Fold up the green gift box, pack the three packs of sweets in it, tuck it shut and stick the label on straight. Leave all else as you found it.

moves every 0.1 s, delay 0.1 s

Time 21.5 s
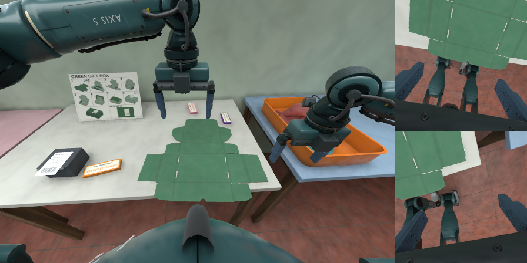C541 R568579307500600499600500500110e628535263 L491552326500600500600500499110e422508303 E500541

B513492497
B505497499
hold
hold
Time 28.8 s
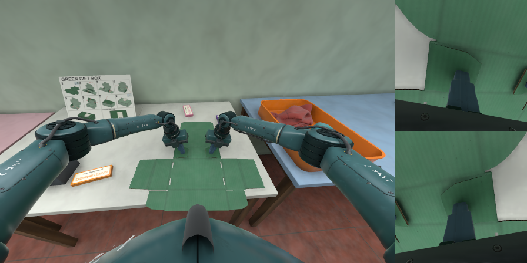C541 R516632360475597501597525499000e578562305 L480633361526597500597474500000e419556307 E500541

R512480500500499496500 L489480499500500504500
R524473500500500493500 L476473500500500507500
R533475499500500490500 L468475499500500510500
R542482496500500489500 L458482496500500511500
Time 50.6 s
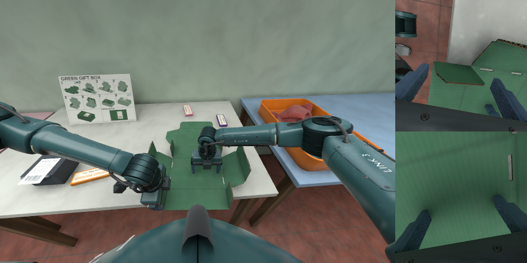C541 R508633332500600500600500500098e575554308 L467620304500598521500479598096e398538299 E500541

L499496516
L500491518498500499500
L500488519496500499500
L499488523495500500500e502487500
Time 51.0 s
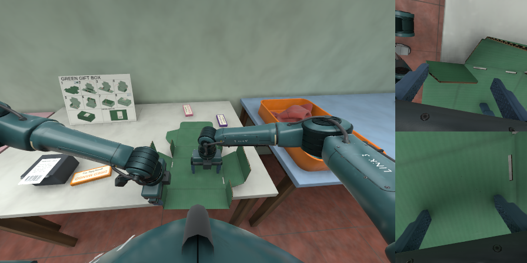C541 R508633332500600501600500500098e575554308 L467617309500598518501482598097e397535298 E500541

R501514499 L499491526495500501500
L500493530495500500500
L500497531495500499500
L500501533495499500500
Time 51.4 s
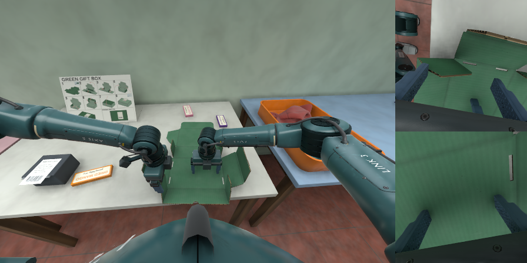C541 R508634333500600501600500500098e575555308 L466613319500600508501492600097e398532299 E500541

L500506534495499500500
L500510534497500500500
L499513532
L499517530501500500500
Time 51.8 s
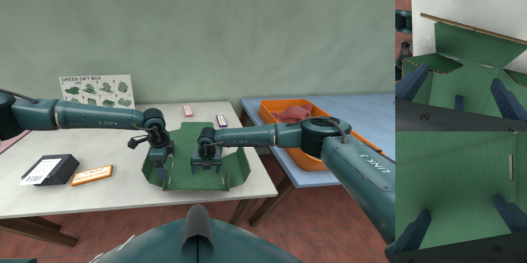C541 R508634332500600501600500500098e575555308 L467614332500600499501501600096e403535303 E500541

L499519525
L499515515
hold
L499507502502500501500
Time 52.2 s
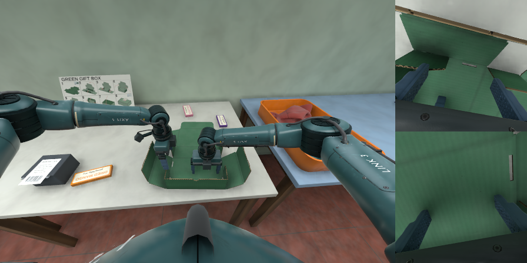C541 R508634332500600501600500500098e575555308 L467617340501600498501502600096e406537304 E500541

hold
L499505502
L500496504
L501487509502501500500
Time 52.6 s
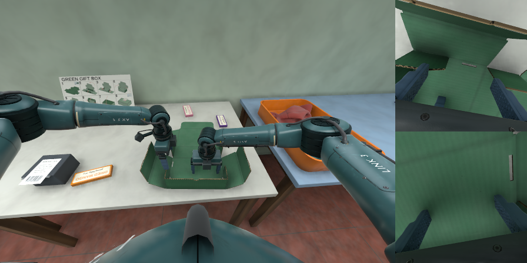C541 R508634332500600501600500500098e575554308 L467617340500600498501502600096e406537304 E500541

L502483524
L502488538
L501498546e525501511
L501508545
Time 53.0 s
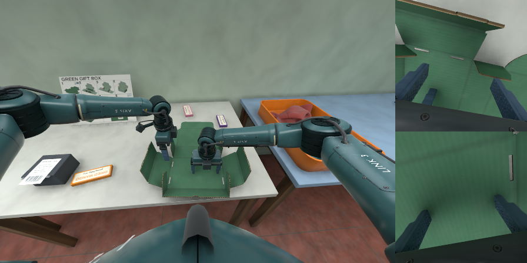C541 R508634332500600501600500500098e575554308 L468611351500600500501500600096e413536307 E500541

L501518534
L500526521
L500527510
L500523501
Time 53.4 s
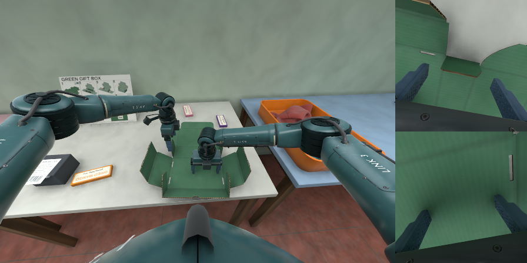C541 R508634332500600500600500500098e575554308 L468619364500600500501500600096e422542310 E500541

L499511492
L499500484500500500504
L499490482
L500487481500500500510
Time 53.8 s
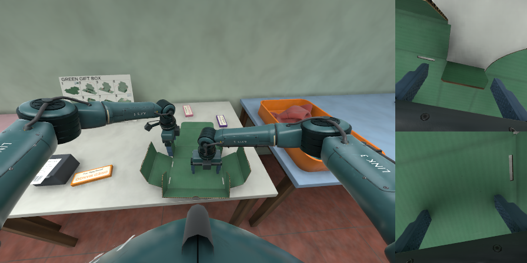C541 R508634332500600501600500500098e575555308 L468622359500600500502500600100e417541309 E500541

L500487477498500500500
L499489472496500500500
L499492469494501501500
L499495468491501501500
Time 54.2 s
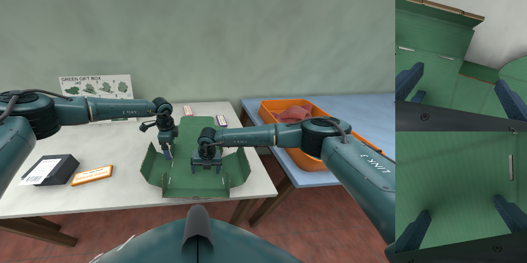C541 R508634332500600500600500500098e575555308 L467614350500600500502500600110e410536306 E500541

L499500467487500500500
L499503468485500500500
L499507470484500501500
L499510472484500501500
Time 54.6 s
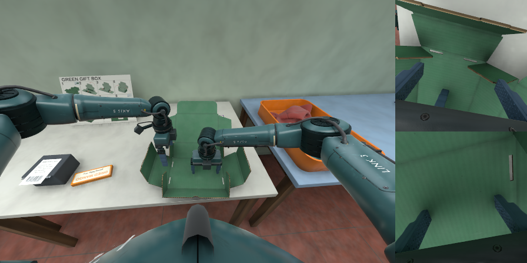C541 R508634333500600501600500500098e575555308 L467611337500599488502512599110e407535305 E500541

L498512475486500500500
L498513479489500500500
L498514485494500501500e500503500
L498514492500500501500
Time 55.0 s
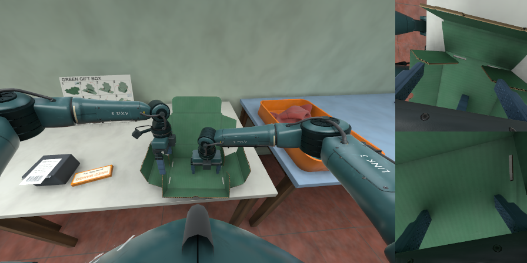C541 R508634333500600501600500500098e575555308 L467612328500597477502523597109e406536304 E500541

L498514496505500500500
L499514499507500500500
L499512503
L499509507496499500483
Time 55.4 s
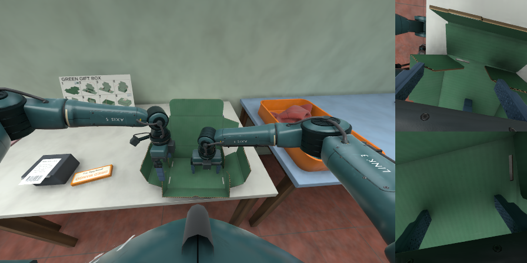C541 R508634333500600501600500500098e575554308 L467614326499599487502513599109e404535303 E500541

L499509510494500500500
L499511510495500500470
L499512510
L499513510499500500475
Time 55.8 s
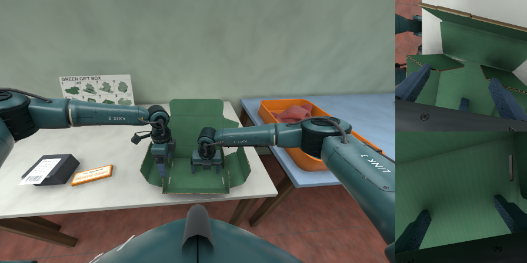C541 R508634333500600501600500500098e575554308 L467614329500599484502516599081e406536304 E500541

L499513510502500500500
L499513509504500500479
L499514509508500500500
L500514508510500500464
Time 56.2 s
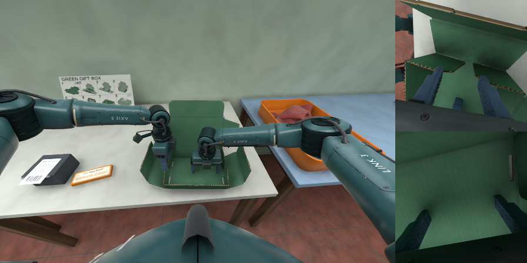C541 R508634333500600501600500500098e575554308 L467616332500599489502511599044e406536304 E500541

L499514507508500500500
L499513506505500500500
L499511505
L499509504
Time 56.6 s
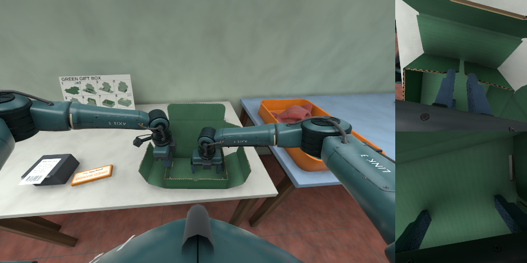C541 R508634332500600501600500500098e575554308 L467618334500600500502500600013e405536304 E500541

hold
hold
R501491499
R501469499499500500500
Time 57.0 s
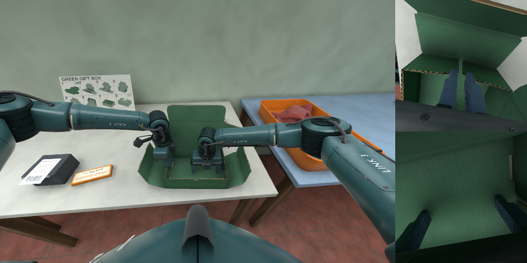C541 R509633332501600500600499500098e575554308 L467618334500600500502500600013e405536303 E500541

R499450502500501501500
R500447501
R504449501500501500500e509469499 Le501503500
R509452501501501500490
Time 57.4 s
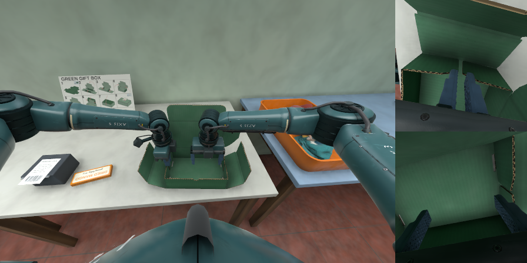C541 R509610332500600500600500499098e579541308 L467618334500600500502500600013e405536303 E500541

R523465502505500504500
R537480504510498508486
R546489504513498510500
R548493504513499510491
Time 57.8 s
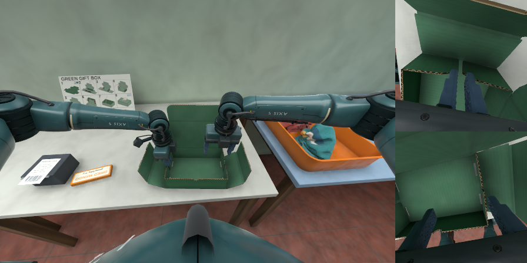C541 R524599333489598514599510501080e599536298 L467618334500600500502500600012e405536303 E500541

R549496503512498510500
R550498503512498510500
R550501503512497510500
R550505503511496510503
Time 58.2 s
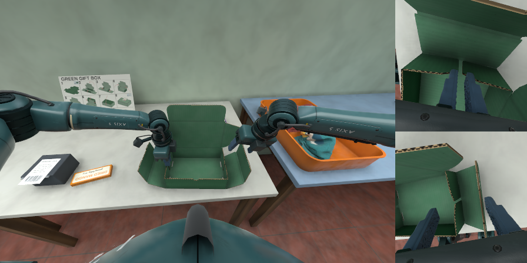C541 R545597333474591531596525508071e622540275 L467618334500600500502500600012e405536303 E500541

R549508503510496511500
R545512503508496511500
R531524503506496512500
R511534502504497513500
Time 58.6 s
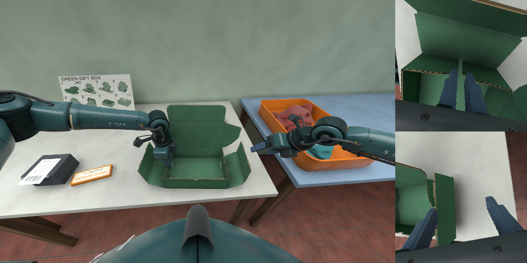C541 R563603334456580540590541518074e631543254 L467618334500600500502500600012e405536303 E500541

R484524503503497508500e497505509
R462507504503496503500e493502523
R454500503
R458503501500499500500
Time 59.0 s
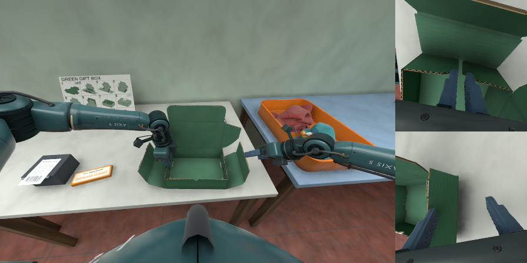C541 R551610335448575541585547523074e629545261 L467619334500600500502500600012e405536303 E500541

R461504501
R462504501
R462507501
R462511501499500499492
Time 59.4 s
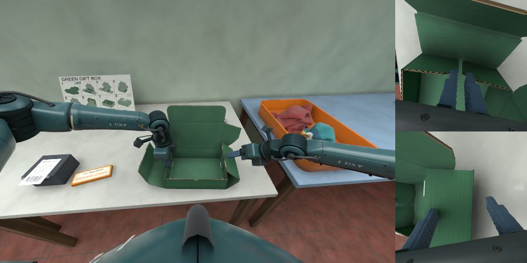C541 R534611335448575541585547524074e622550273 L467619334500600500502500600012e405536303 E500541

R468515501499502495500
R474516501500505490491e475512530
R484514501500508486500
R493512501500509484495
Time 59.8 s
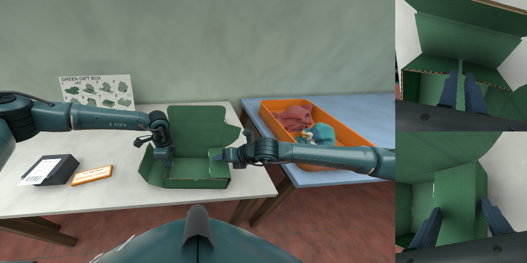C541 R523617335461581544592535517060e612555285 L467619334500600500502500600012e405536303 E500541

R499511501500509483500
R501512500499509483492
R502516500499510482500
R501520500499509484490
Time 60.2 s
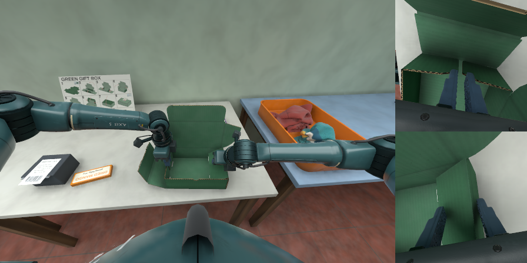C541 R523621336490587548599510503048e600557295 L467619334500600500502500600012e405536303 E500541

R504522500499505490489
R504521500498501497485
R506515500499500499500
R507510500499500500490
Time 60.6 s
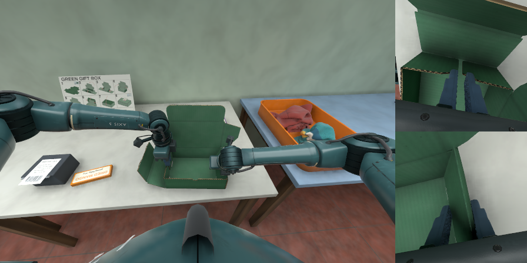C541 R525627336501588548600500498026e596560297 L467619335500600501502499600012e405536303 E500541

R507508500499500500490
R508506500499500500490
R507504500499500500491
R506503500498500500493
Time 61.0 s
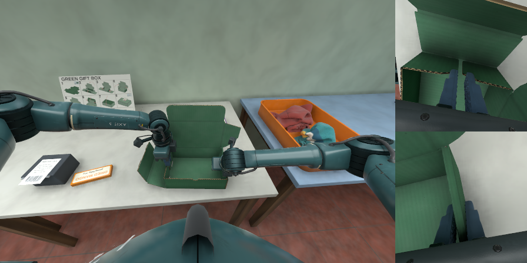C541 R527629335500588548600500498011e598560296 L467619335500600500502500600012e405536303 E500541

R505503500499500500494
R505502500499500499495
R505502500
hold
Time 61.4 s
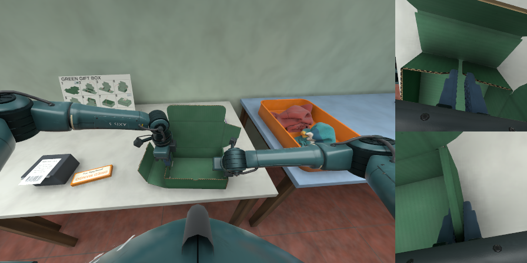C541 R528629335501588548600500498008e598560296 L467619335500600500502500600013e405536303 E500541

hold
R502508500499500500508
R500513500499501499500
R500519500499501498500
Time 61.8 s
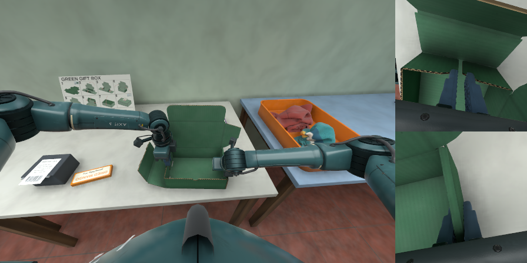C541 R528630336502588548600499498009e598560296 L467619335500600501502499600013e405536303 E500541

R500522500498501497500
R500522500
R501521501501502497510
R503519501501502495507
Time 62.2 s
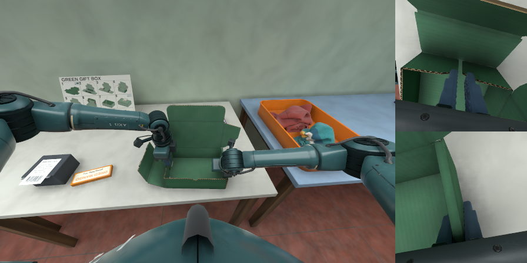C541 R528632336503589546600498497019e596561297 L467619335500600501502499600013e405536304 E500541

R505518502502503494503
R506517502503504493500
R507517502503504493500
hold
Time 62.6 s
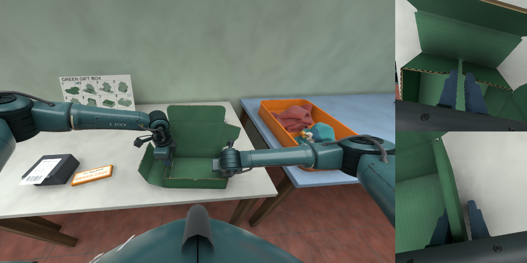C541 R529632336510589545600492495022e594561298 L467619335500600501502499600013e405536304 E500541

hold
hold
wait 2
R502512502503503498512 L500484500499500500503
R501507502 L500463501499501500507
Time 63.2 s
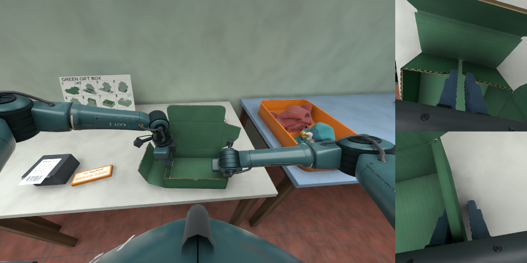C541 R529631335510589545599491495022e594561298 L467618335500600501502499600013e404535303 E500541

L498461503501506500500
R500507502503502498500 L495476501502511501505
L494488502504515501500
L495495502505518501504
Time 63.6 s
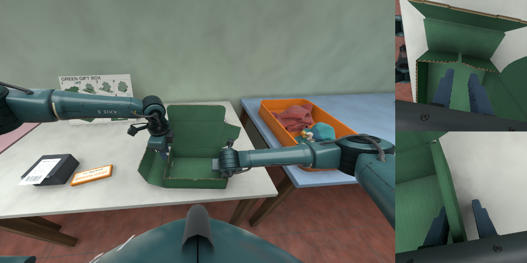C541 R529631335512588545599491493034e594561298 L466604335500600503514497599025e401529300 E500541

L494497503505518500500e492495494
L494498502505518500505
L494499502505518501500
L494499502505518501505
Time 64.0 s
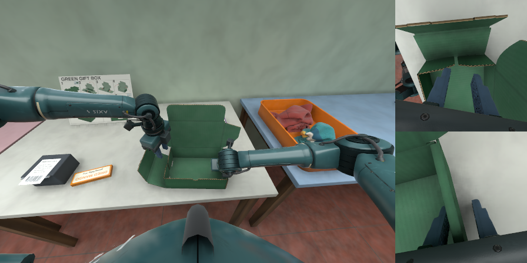C541 R529631335512588546599490493034e594561298 L464602335501599511541489591034e397528297 E500541

L494499502505518500500
L493498502505519500505
L494498501505519501500
L495498502505518501505
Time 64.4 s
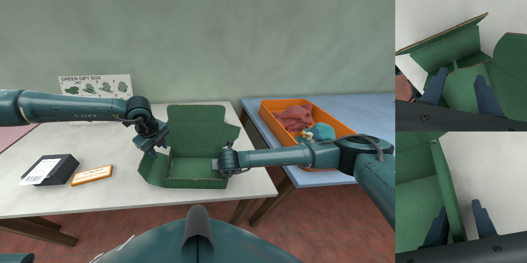C541 R529631335512588546599490493034e594561298 L461601336504598518564483575044e393528294 E500541

L494499502505518501500
L494499501505518501505
L494499501505518500500e490499490
L494499501504518500504
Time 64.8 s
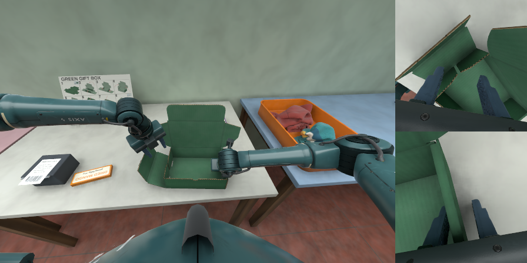C541 R529631335512588546599490493034e594561298 L458600336509597524583479552054e388528290 E500541

L494499501504518501500
L494499502505518501505
L494499502505519500500
L494499501505519500505
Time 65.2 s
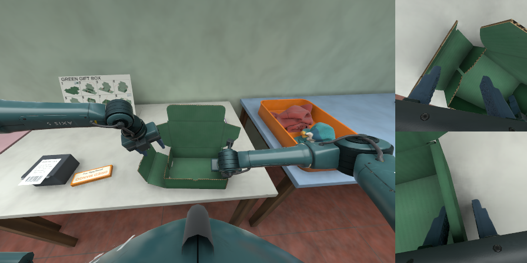C541 R529631335512588545599490493034e594561298 L456600336516595528594477526063e383529285 E500541

L494499501505518501500
L492499501505518501504
L485500501506515498500
L475501502507512495500
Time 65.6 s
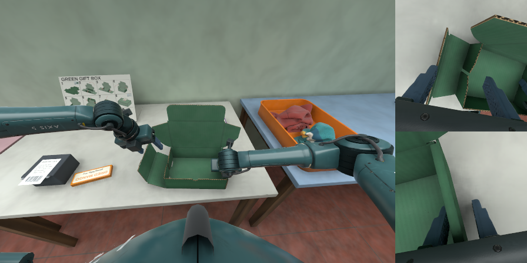C541 R529631335512588545599490493034e593561298 L452599337523593530597477497072e378531278 E500541

L462504502507506492500
L453508502506501488504
L452514501504497486500
L459520501503496485500
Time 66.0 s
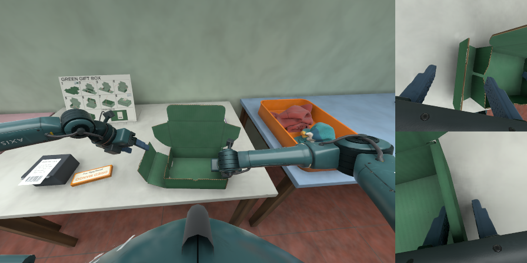C541 R529631335512588546599490493034e594561298 L435601337539585536592463488076e367538258 E500541

L483531501500496485500
L510537500498496488500e502506510
L534521501500501494500e506500523
L544500502504506500500
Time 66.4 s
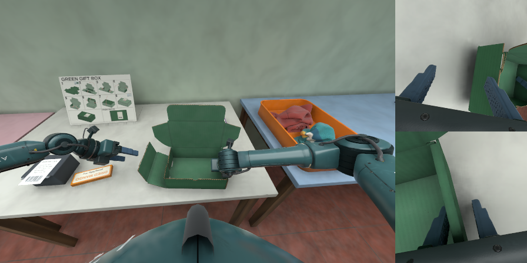C541 R529631335512588545599490493034e594561298 L432614336552576539584446493076e368541259 E500541

L531494502
L511498501501502501500
L501500500
hold
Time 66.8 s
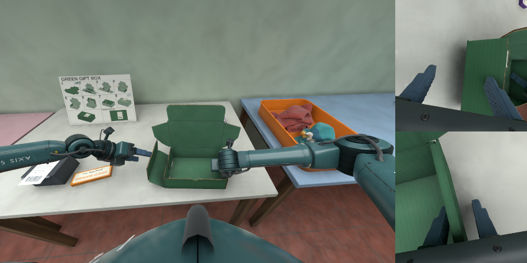C541 R529631335512588545599490493034e594561298 L442612337554575539584447486076e369540263 E500541

L501500501
L513498502502503501500
L528495503505507503500
L536497503505507504500
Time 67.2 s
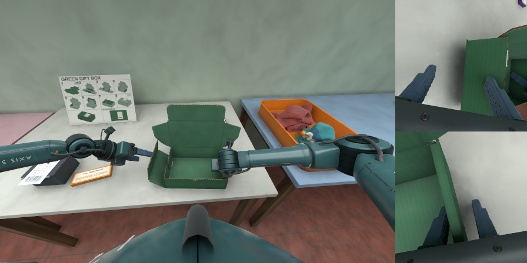C541 R529631335512588545599490493034e594561298 L446611337554575539584449482076e371540267 E500541

L538501503504506503500
L538506501502504502500
L538510500501501501491
L533514499500498504500
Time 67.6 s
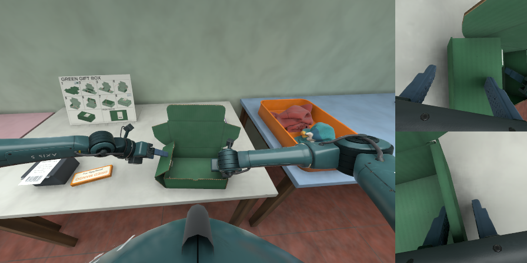C541 R529631335512588545599490492034e594561298 L463612338554575539584453473076e378541279 E500541

L527516499499495509484
L517515500500493514500
L508513501500491516495e523503525
L502511501500491517500
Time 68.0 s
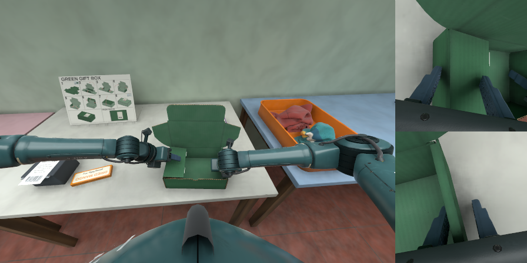C541 R529631335512588545599490492034e594561298 L472618338538582543593468480056e388545290 E500541

L502513500500492516492
L500517500500491516500
L501522499499491515490
L499523499498495510490
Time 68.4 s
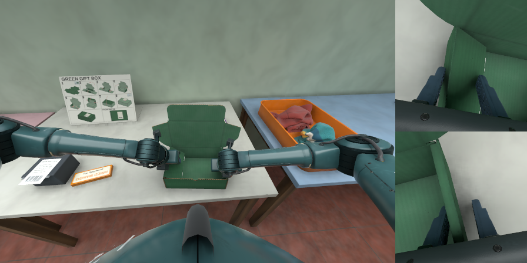C541 R530631335512588546599490492034e594561298 L472622338508587548600494494045e400547300 E500541

L499523498498499503490
L497518499498500499485
L496513499498500499490
L496510499498501499490
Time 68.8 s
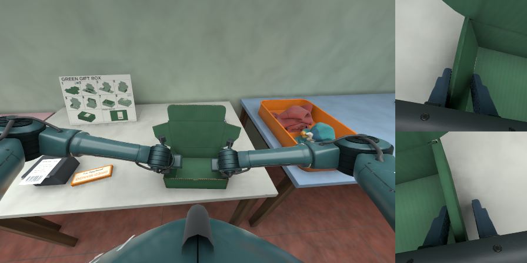C541 R530631335512588546599490492034e594561298 L470628338500588548600501498026e402549301 E500541

L495508499499501499490
L496506499499500499490
L496505499498500500491
L497504499498500500493
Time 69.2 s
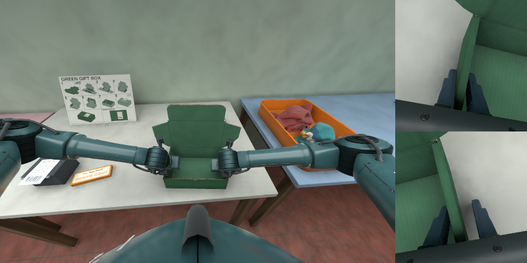C541 R529631335512588545599490492034e594561298 L468629338501588548600500498013e400550300 E500541

L498504499499500500494
L498503499499500500495
L498503499499500500495
hold
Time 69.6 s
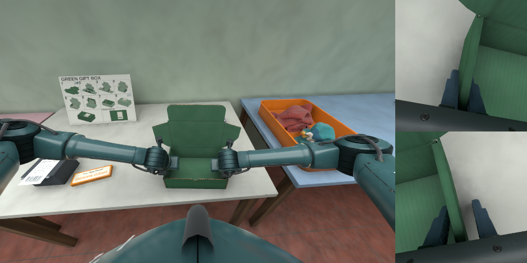C541 R529631335512588545599490492034e593561298 L467629338501588548600500498009e400550299 E500541

hold
L500509500499499500508
L500514500499499501500
L500519499499499502508
